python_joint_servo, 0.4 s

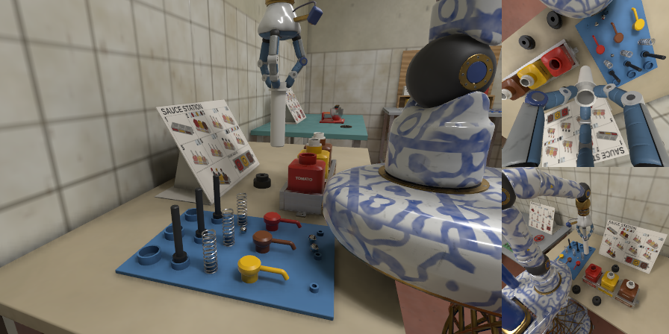R joints -25 -10 -36 120 -6 67 -41, 353 -81 323, 0 1 -100, 85 53 1, 27, tips 0 -22 146, 19 11 145, -17 10 146. Torso joints 568. Base. Camera 186 525 314, 35 -89 -29, -93 -36 -2
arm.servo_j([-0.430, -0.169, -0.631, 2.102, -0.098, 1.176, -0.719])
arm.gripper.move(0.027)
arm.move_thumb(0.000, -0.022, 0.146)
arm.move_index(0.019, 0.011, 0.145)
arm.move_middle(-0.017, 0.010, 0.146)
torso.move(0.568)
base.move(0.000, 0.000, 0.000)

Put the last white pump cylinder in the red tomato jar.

arm.servo_j([-0.381, -0.256, -0.832, 2.163, -0.207, 1.165, -0.913])
arm.gripper.move(0.012)
arm.move_thumb(0.000, -0.012, 0.142)
arm.move_index(0.007, 0.004, 0.140)
arm.move_middle(-0.005, 0.003, 0.139)
